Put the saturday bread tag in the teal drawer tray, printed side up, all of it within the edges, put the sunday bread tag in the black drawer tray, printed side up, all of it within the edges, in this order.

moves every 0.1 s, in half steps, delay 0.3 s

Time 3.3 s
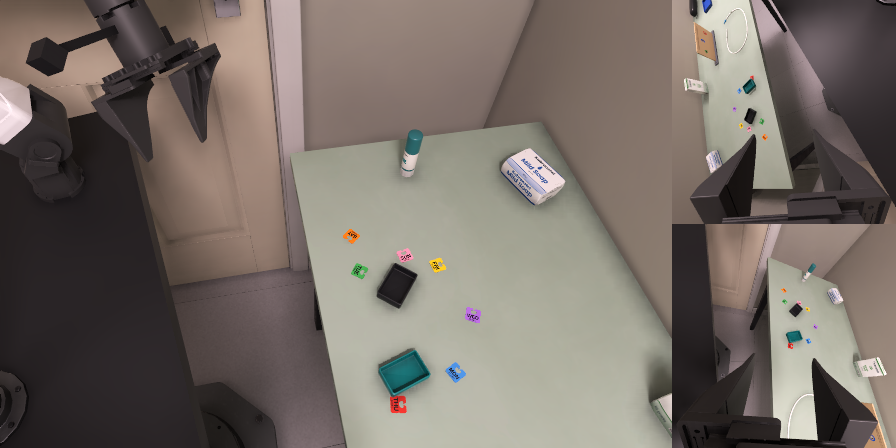C557 R500610257520566573593463508075 L460606342540580454410543496075

hold
L509506501502500499500
L520516503506502500500
L543536508520506502500
L567558515533512503500
L583566518545514501500
L589566518551516499500
L586564514555518500500
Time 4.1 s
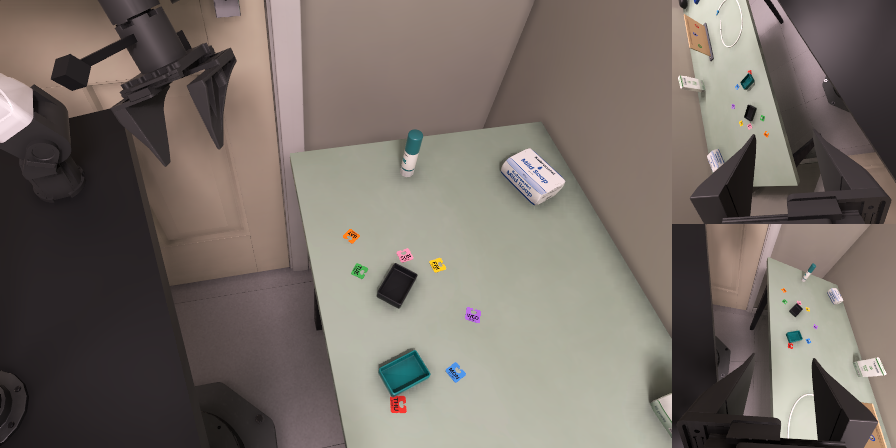C557 R500610257520566573593463508075 L466611343538584460409542503075

L584564515558518501500
L579562515558520501500
L577560513558520501500
L579564513556520502500
L581568512555520500500
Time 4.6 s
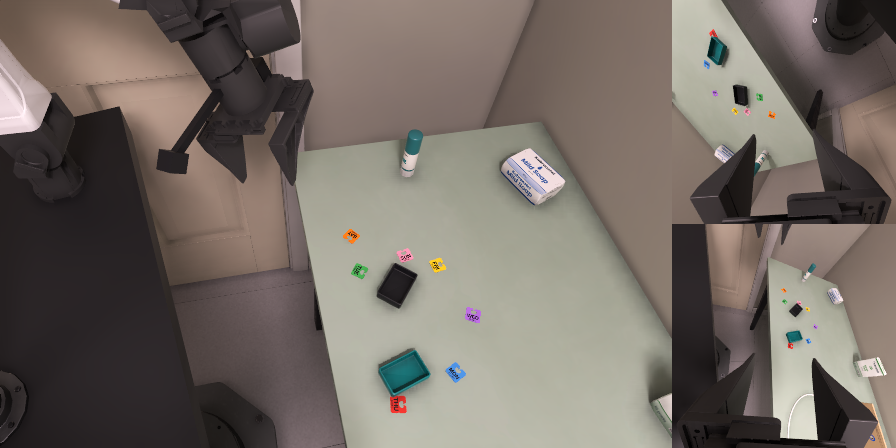C557 R500610257520566573593463508075 L486627348533594496412533533075

L581574512553518500500
L583582513551518501500
L572580513539514501500
L555574511523508500500
L532554508
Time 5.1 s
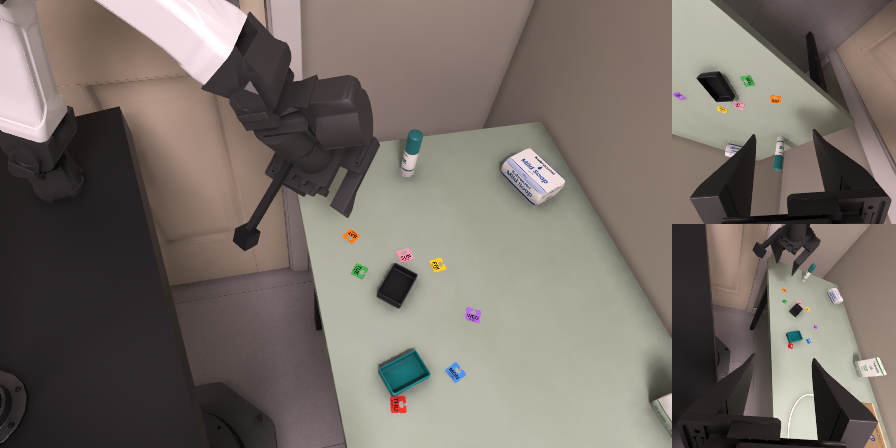C557 R500610257520566573593463508075 L505644351535587534419510558075

L517532505
L510516499
hold
hold
hold
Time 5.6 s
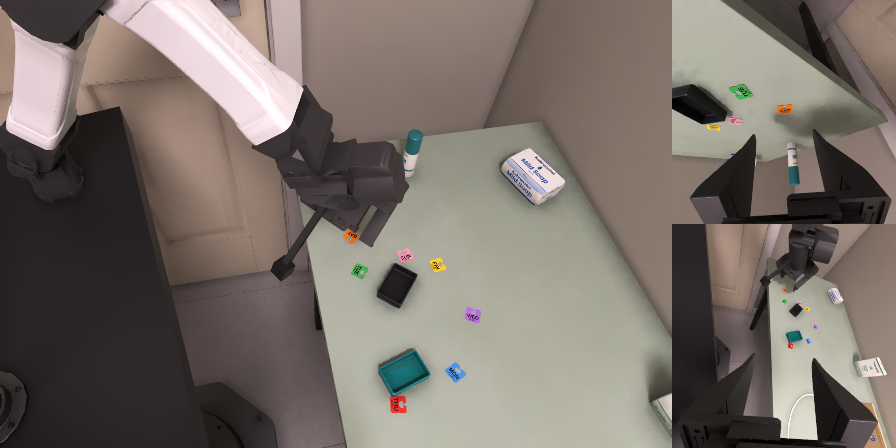C557 R500610257520566573593463508075 L515657353536582544422501562075

L501516504501502504462
L499532509500504506500
L499540509
L498538507499502503500
L494536502499502504500
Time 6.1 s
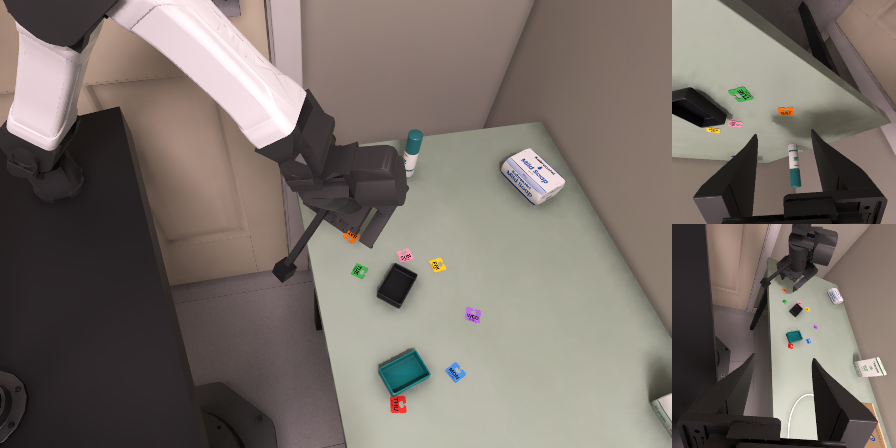C557 R500610257520566573593463508075 L515659353536582544422500563059

L490534501
L485528501498502507500
L485522501
hold
hold
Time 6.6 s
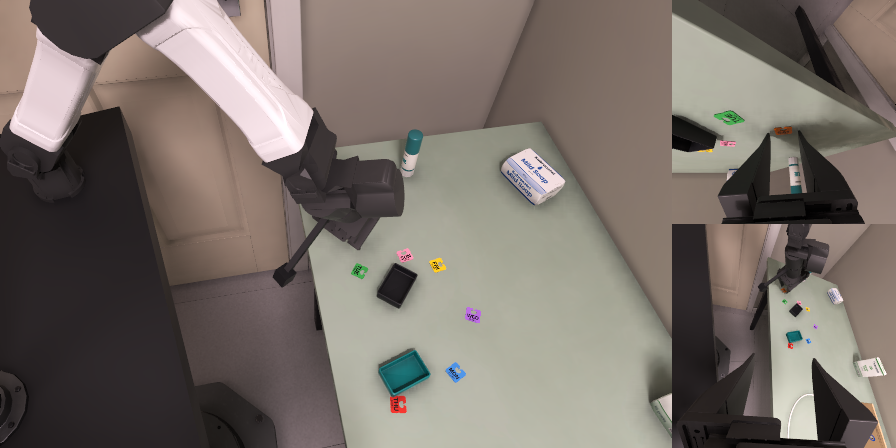C557 R500610257520566573593463508075 L515666354535583544423498564037

L485522501498500507463
hold
hold
hold
L484524502498500507500
hold
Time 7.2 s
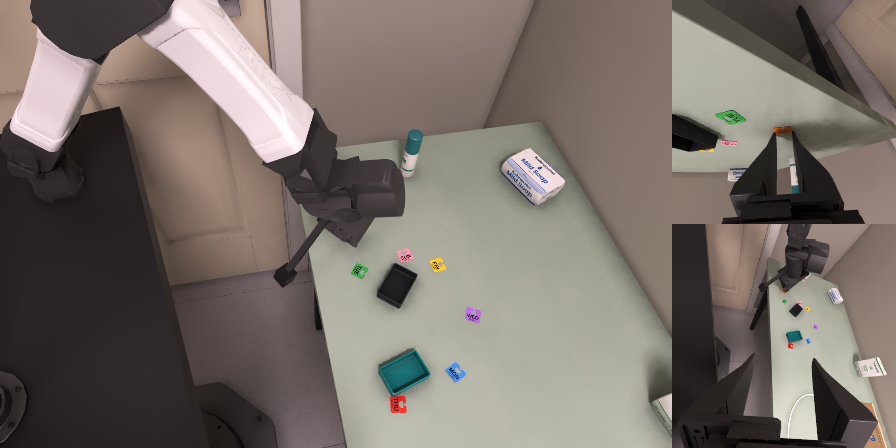C557 R500610257520566573593463508075 L515666354535583544424498564021

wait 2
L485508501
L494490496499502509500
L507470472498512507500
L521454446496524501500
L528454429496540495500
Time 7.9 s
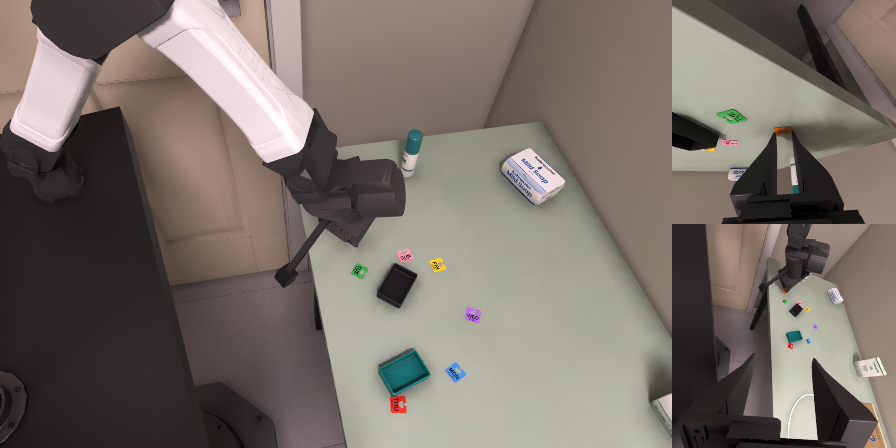C557 R500610257520566573593463508075 L515666354535583544424498565021

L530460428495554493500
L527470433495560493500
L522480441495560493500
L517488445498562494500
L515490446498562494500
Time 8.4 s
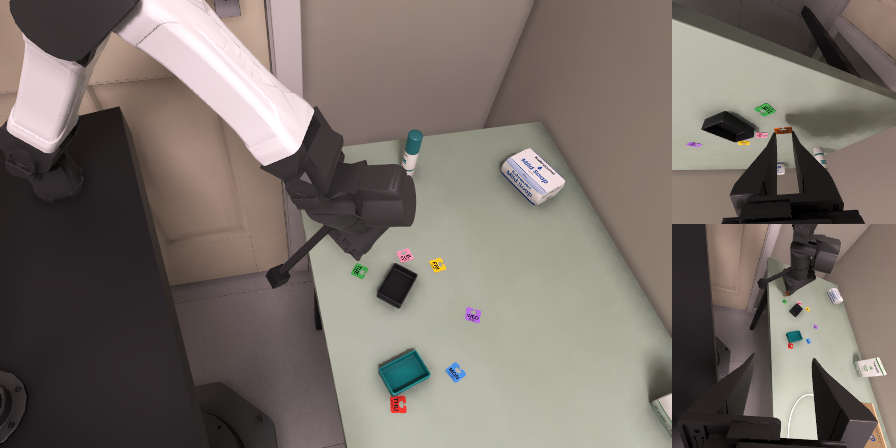C557 R500610257520566573593463508075 L519659342543584532442498582021

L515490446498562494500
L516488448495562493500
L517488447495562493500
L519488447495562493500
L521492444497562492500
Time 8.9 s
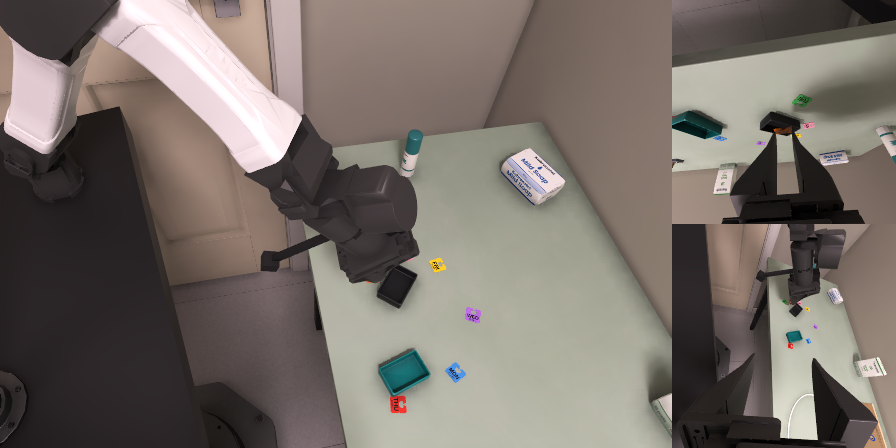C557 R500610257520566573593463508075 L523656329556583504490501600021

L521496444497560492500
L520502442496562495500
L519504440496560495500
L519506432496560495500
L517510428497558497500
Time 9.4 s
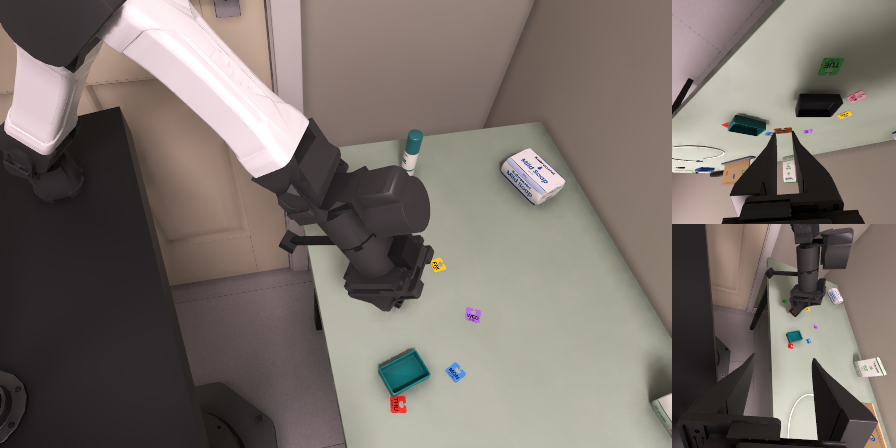C557 R500610257520566573593463508075 L527654316554580472542503591021

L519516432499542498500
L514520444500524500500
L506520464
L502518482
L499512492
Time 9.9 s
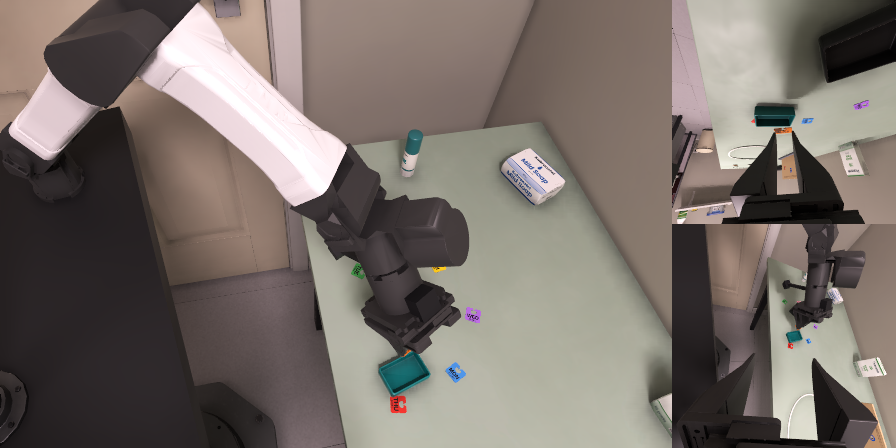C557 R500610257520566573593463508075 L532655301538577448579503562020

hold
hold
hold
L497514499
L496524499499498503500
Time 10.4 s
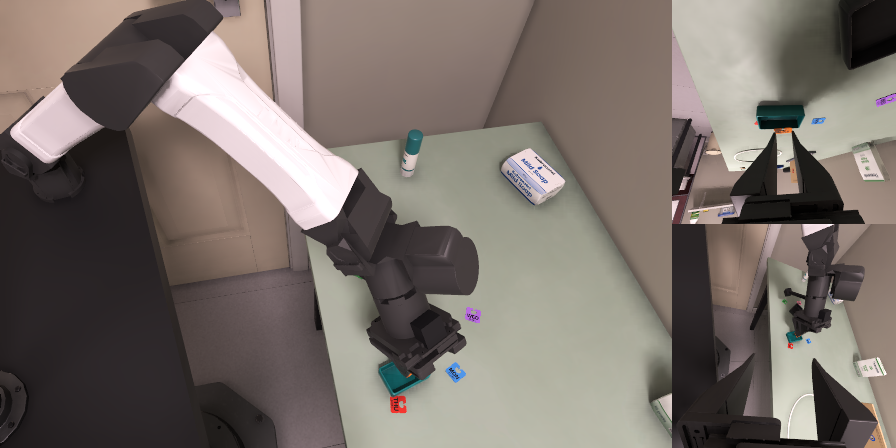C557 R500610257520566573593463508075 L533658296536577447581503559020

L492530496
L493534498
L493536498
L492532496
L493526498501500502500
L495520504501500504500
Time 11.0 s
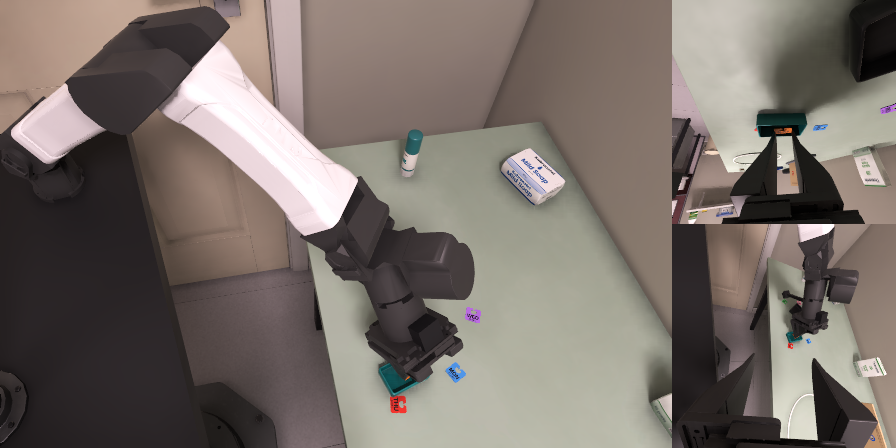C557 R500610257520566573593463508075 L533662297536577447580503560020

L491522503
L487522500
hold
hold
L486524503502500506510
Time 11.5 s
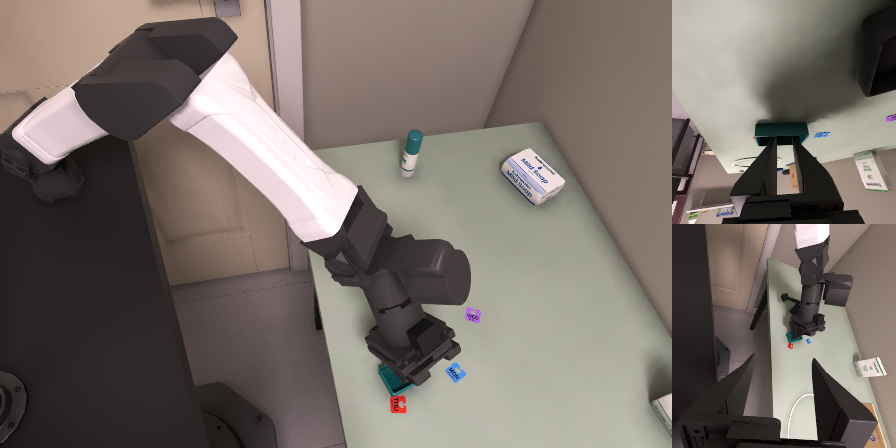C557 R500610257520566573593463508075 L533664296536576447580503559021

L489522504502500506506
hold
hold
L486522503
hold
hold
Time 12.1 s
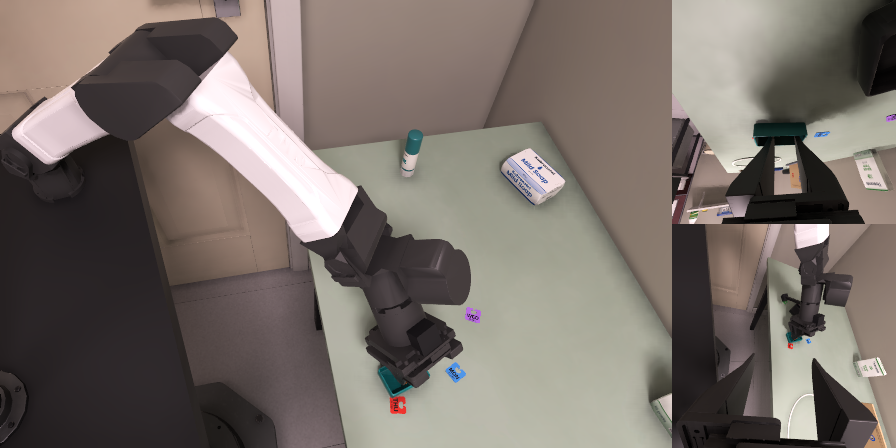C557 R500610257520566573593463508075 L533664296537576447581503559027

L489508506
L491490510
L493462528
L500434555501504502510
L509426586499512498500
L514442607499518496500
L514468618499524496500
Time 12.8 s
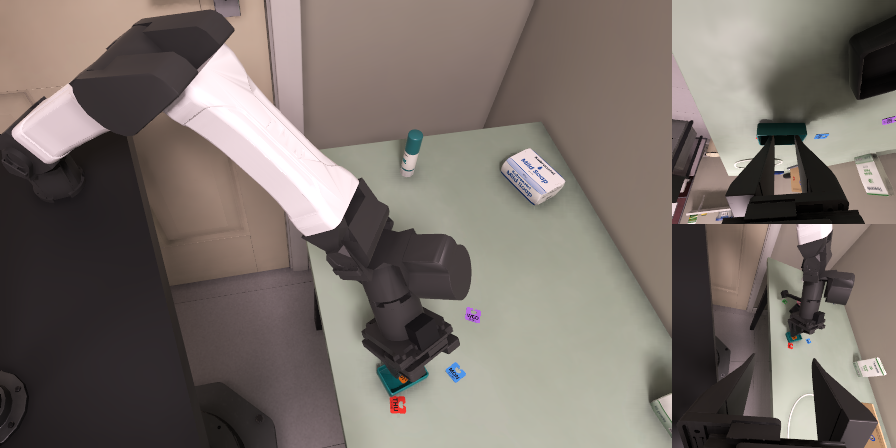C557 R500610257520566573593463508075 L532661300533579448581505559027

L510488619499528496500
L509502616497528497500
L507518612497524499500
L504532590498516501500
L503540563499510503500
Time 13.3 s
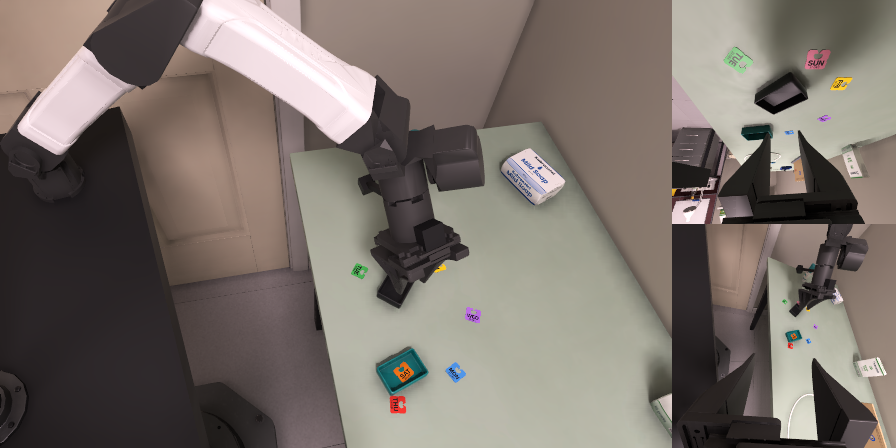C557 R500610257520566573593463508075 L535653327525578443590503543037

L502532537
L502520516
hold
L499506498
hold
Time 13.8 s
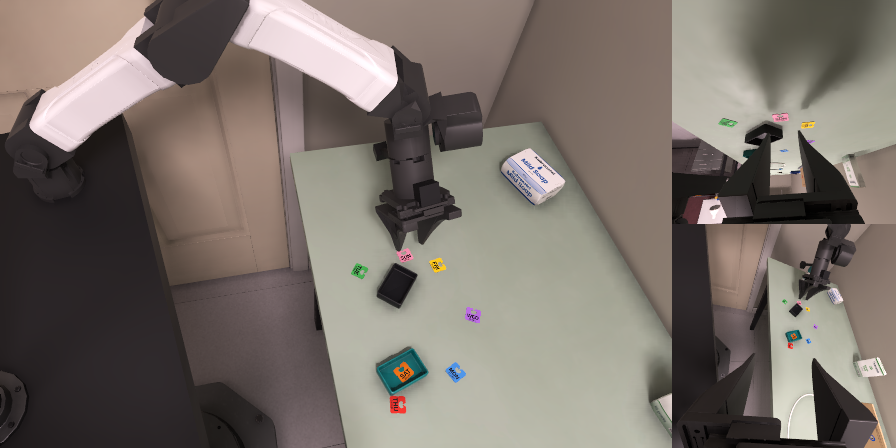C557 R500610257520566573593463508075 L536659344519578440594503534037

hold
L497516491
L494528483496500499500
L490534484
L491534486
L493530492499500503500
L492526494499500504500
L488524496
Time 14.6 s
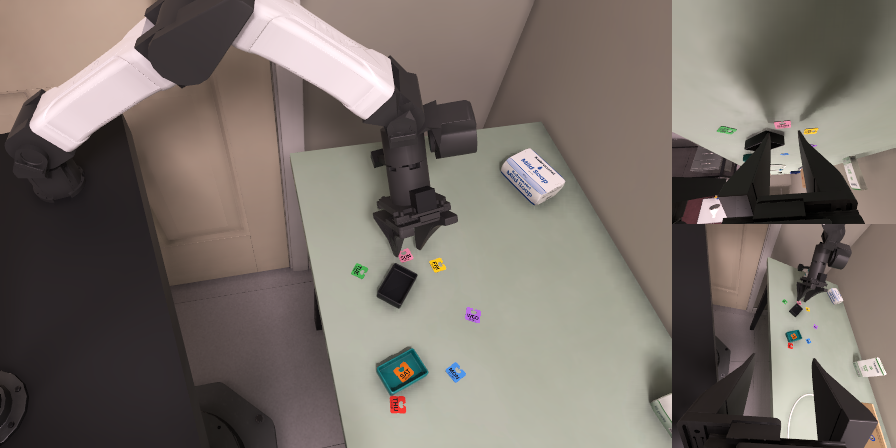C557 R500610257520566573593463508075 L536662343520577439594503534037

L486528496500500506500
hold
hold
L486528496500500506463
hold
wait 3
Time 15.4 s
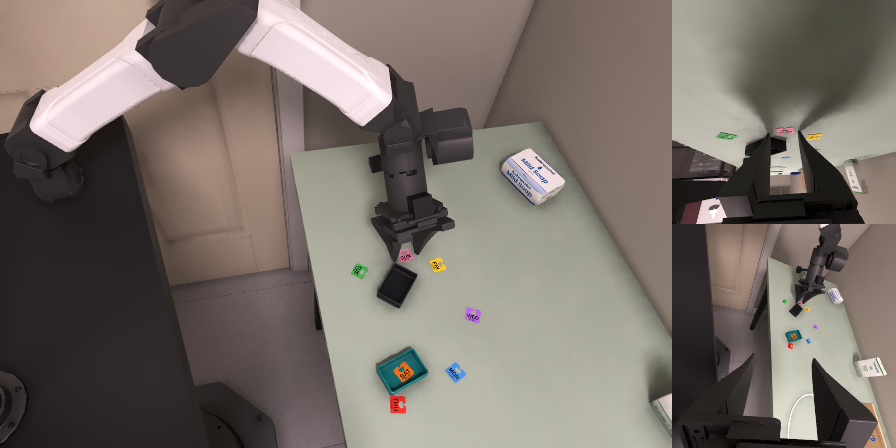C557 R500610257520566573593463508075 L535664342521577439594503535028

hold
L490516495
L495502493500498506500
L494482489500484506500
L493462487501468504500
L493450479503458501500
L498448471503452497500
L497460461505452496500
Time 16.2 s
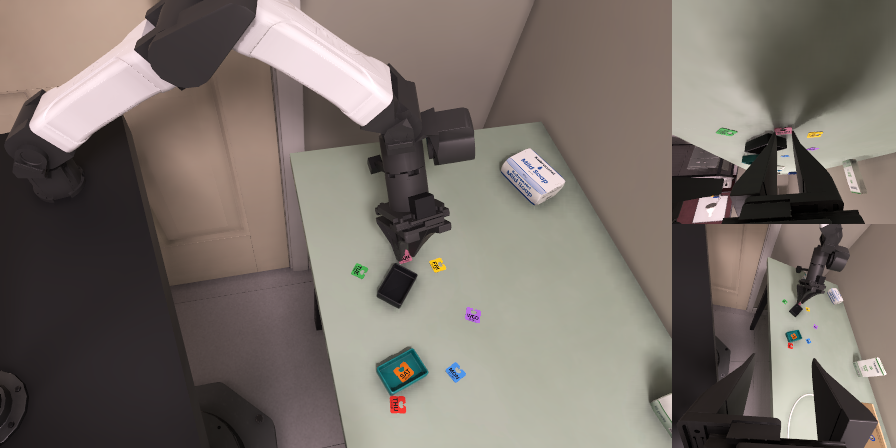C557 R500610257520566573593463508075 L535663341521577439592505538020

L494474464503462497500
L495488480502480499500
hold
hold
L501502510500504500537
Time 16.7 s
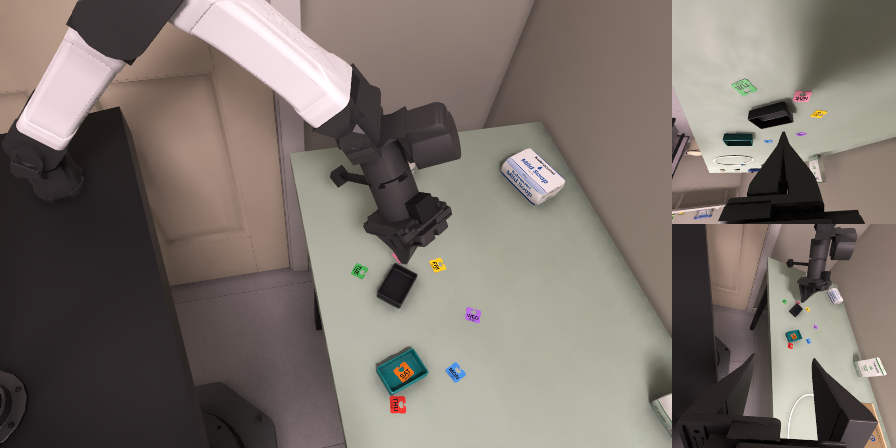C557 R500610257520566573593463508075 L533655334541578453572504569000

L503504520499508498500
L507508533499518498500
L507514544499526498500
L506522542499526498500
L501524532498520501500
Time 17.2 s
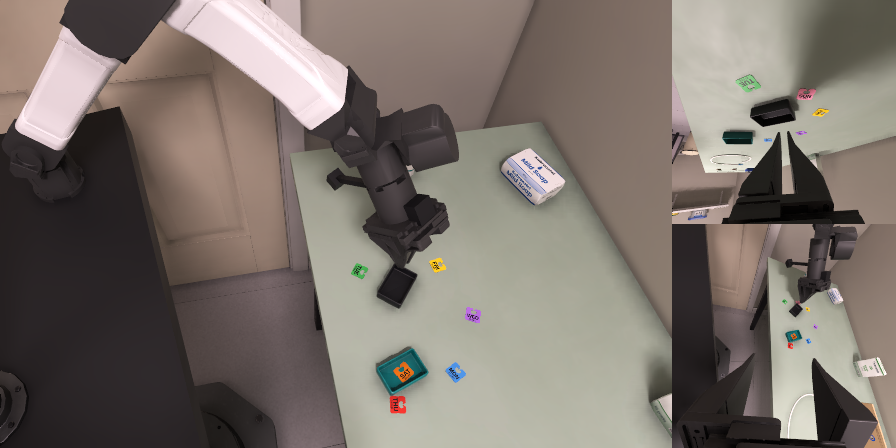C557 R500610257520566573593463508075 L533655335541578453572504569020

L502520516
L502514506498504501500
hold
L501504502
hold
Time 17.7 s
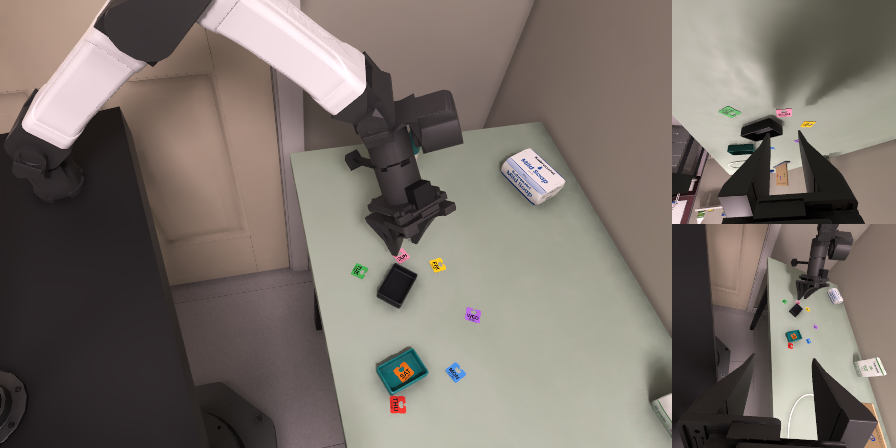C557 R500610257520566573593463508075 L534658343533577446583503556037

hold
L501514497500502500500
L501526496
L502532499500502500500
L500532500
L496530499501502502500
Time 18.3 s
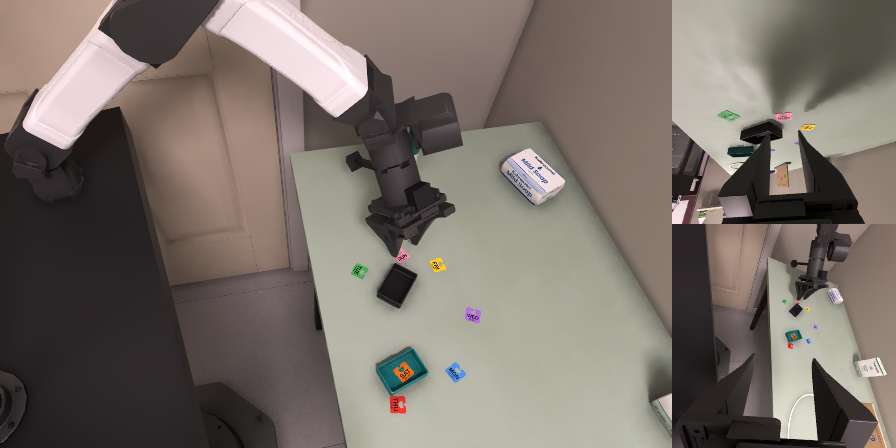C557 R500610257520566573593463508075 L534660342533577446583503555037

L493528498
L492524501501500504500
L490524501
L490524501
hold
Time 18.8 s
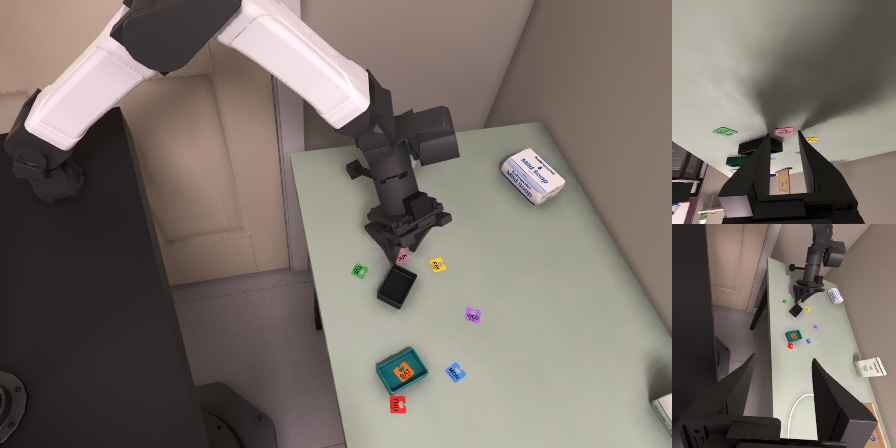C557 R500610257520566573593463508075 L534665343532578446584504555037

L489526500500500506500
hold
hold
L489524500501500504463
hold
L487526500
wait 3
L491512499
L497498497500498506500
L497478492500484506500
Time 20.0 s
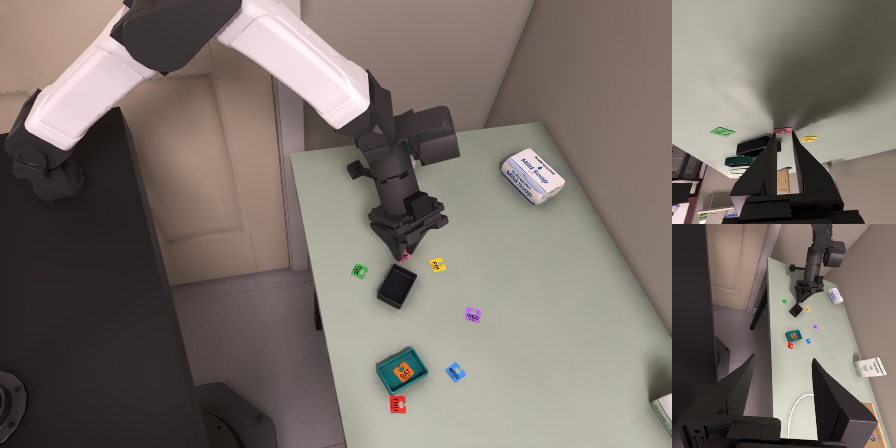C557 R500610257520566573593463508075 L535665343533577446584502555021

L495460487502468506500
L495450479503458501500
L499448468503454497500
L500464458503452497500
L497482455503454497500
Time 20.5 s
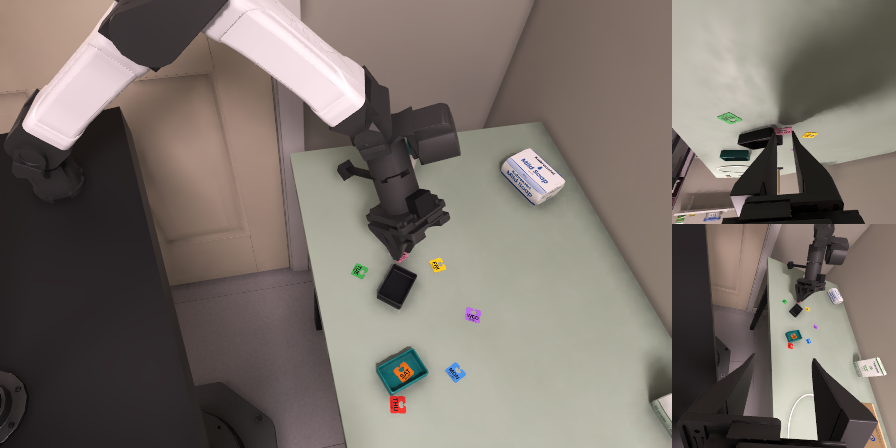C557 R500610257520566573593463508075 L533661341536579451575506566021

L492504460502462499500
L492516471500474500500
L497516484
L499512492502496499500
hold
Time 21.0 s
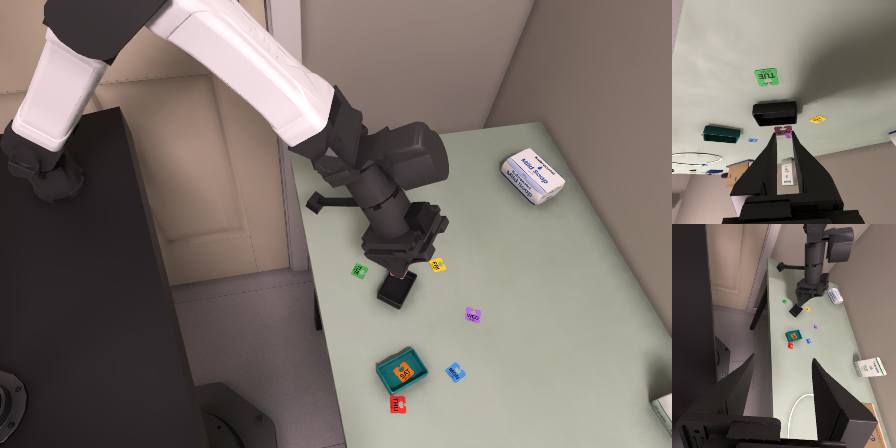C557 R500610257520566573593463508075 L532657331552580469547504588020

hold
L499508498
hold
L500508500
L502514499500500500500
L501520497
L501526496
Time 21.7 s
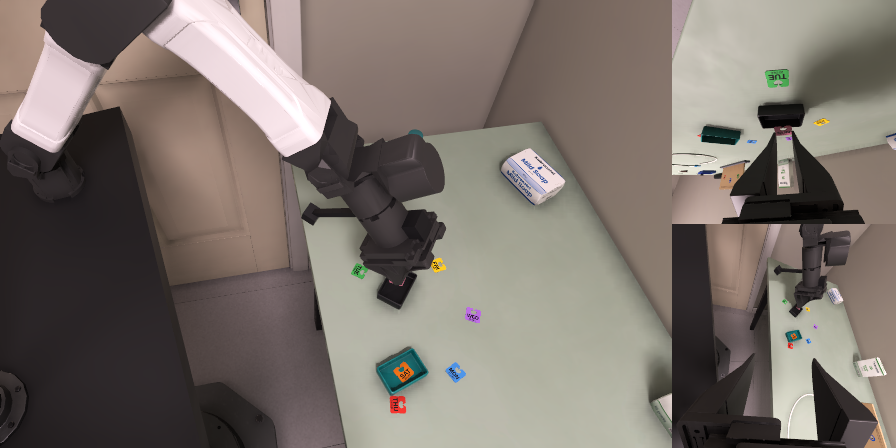C557 R500610257520566573593463508075 L532658330553580471544504590020

L501528496
L500530500502500499500
L496530501
L494526500
L494518500501500502500
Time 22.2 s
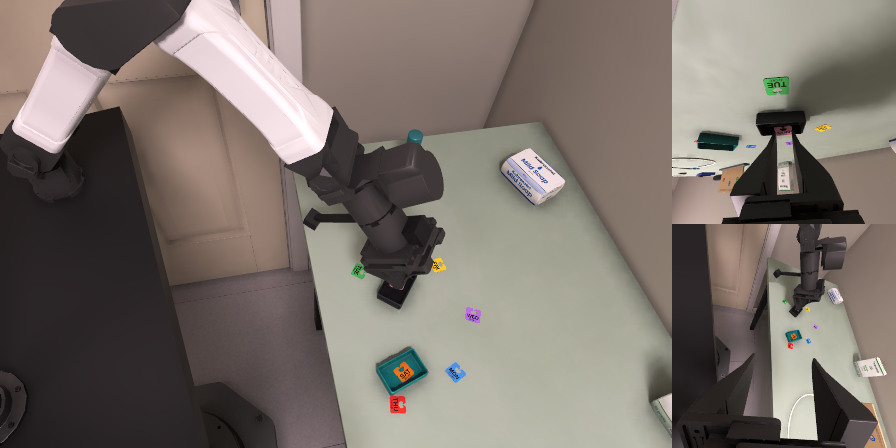C557 R500610257520566573593463508075 L533662330553579471544504590020

L496512499
hold
hold
hold
L494512502501500504510
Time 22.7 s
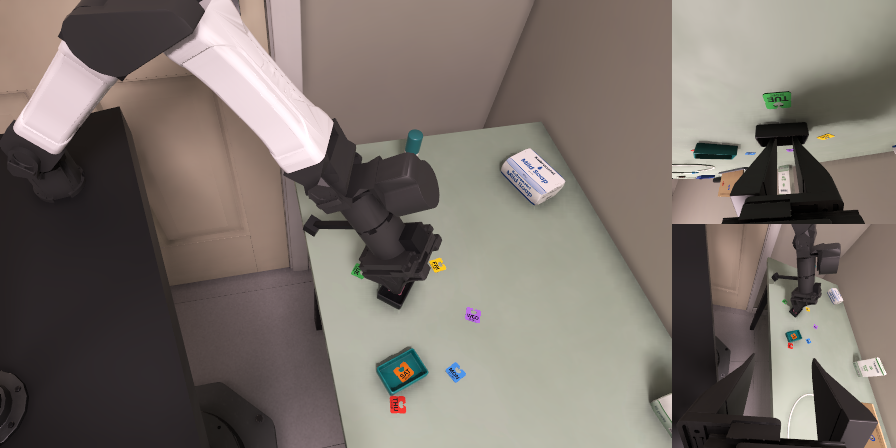C557 R500610257520566573593463508075 L532665329554579471544503590021

L494512502501500504506
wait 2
L494504500
L496490501
L491464505
L480428509
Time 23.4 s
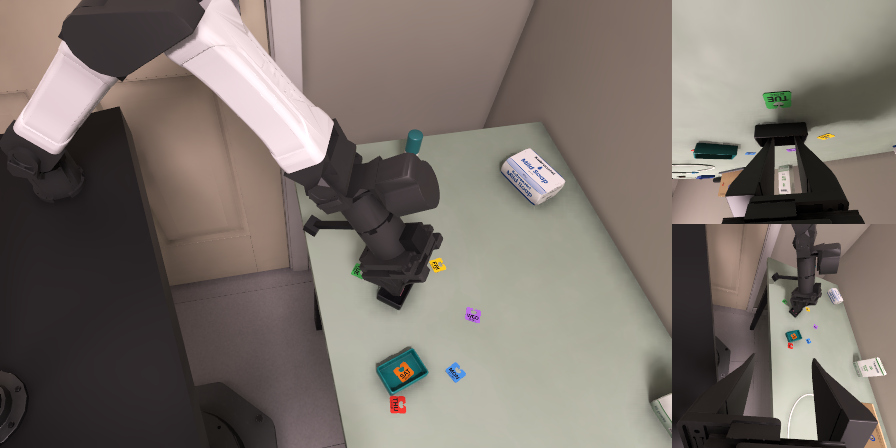C557 R500610257520566573593463508075 L532665329554579471544503590027

L462404524501494497540
L441402542501484497540
L416418557503474501537
L404438564503468503500
L395454564504464505500
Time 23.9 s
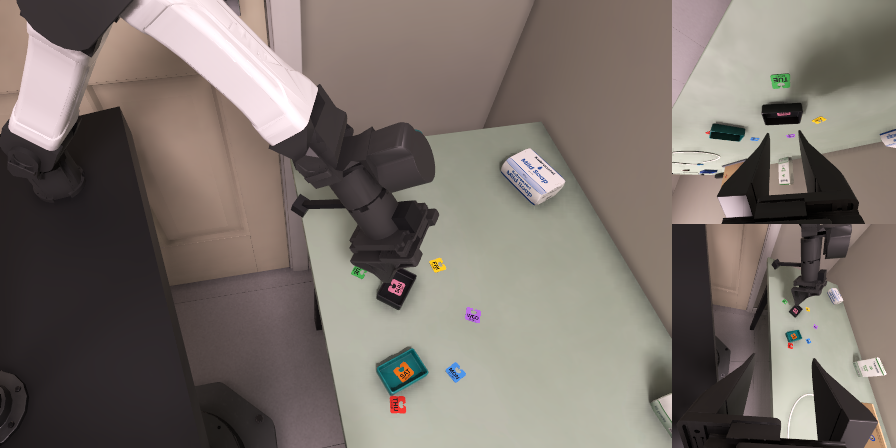C557 R500610257520566573593463508075 L527652333554580473542503591049

L392462568505462507500
L395466564502466506500
L404470559501472504500
L425478545501480504500
L450488528501488504500
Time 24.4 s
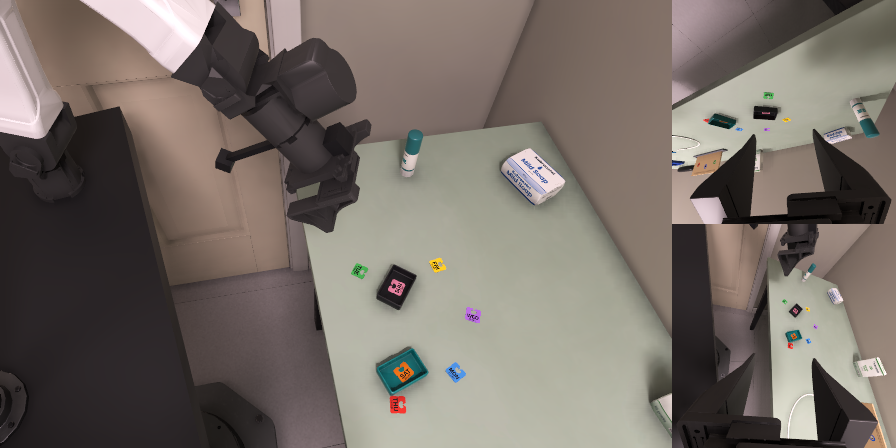C557 R500610257520566573593463508075 L504637348558581491515501599075

L473496514
hold
hold
hold
hold
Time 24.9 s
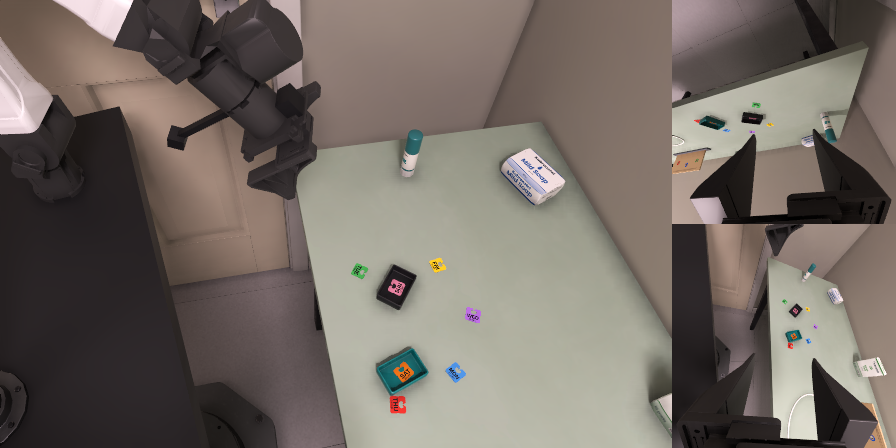C557 R500610257520566573593463508075 L492633356558582498503501600075

hold
hold
hold
hold
hold
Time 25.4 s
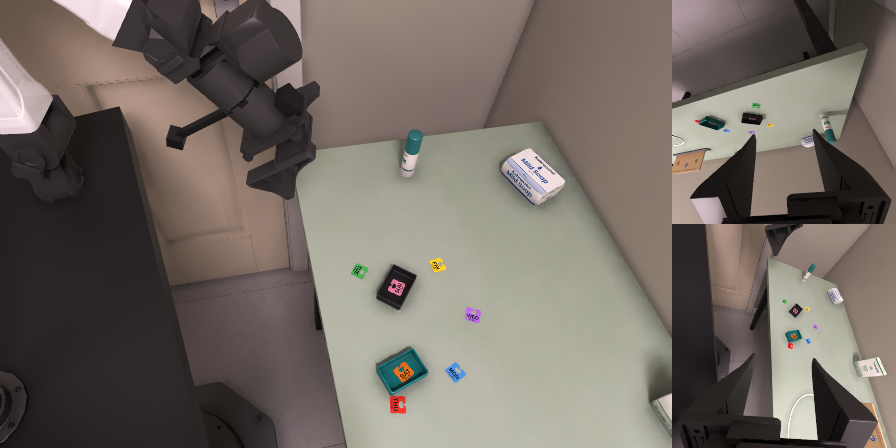C557 R500610257520566573593463508075 L492633356557582498503501600075

hold
hold
hold
hold
hold
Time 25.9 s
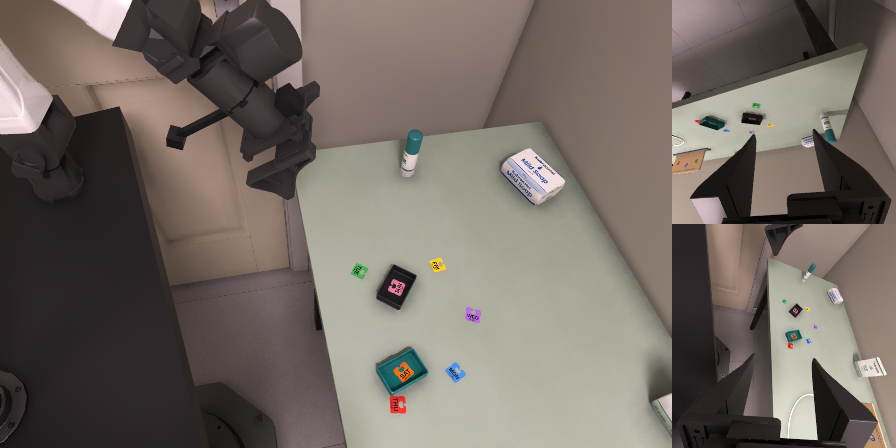C557 R500610257520566573593463508075 L492633356557582498503501600075

done
